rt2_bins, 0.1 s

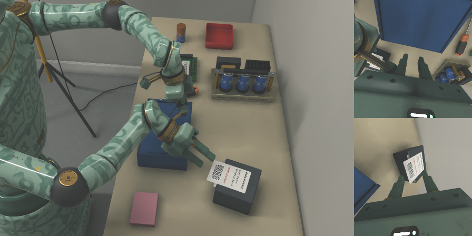R 702 -112 112, 80 -25 -55, 52 -16 84, 48. L 630 36 164, 26 0 -97, 1 100 0, 28. Base. Camera 645 -707 951, -3 66 -75, 100 8 3

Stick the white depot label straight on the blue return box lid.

0 135 125 123 128 128 128 144 128 128 128 128 128 128 191 128 128 128
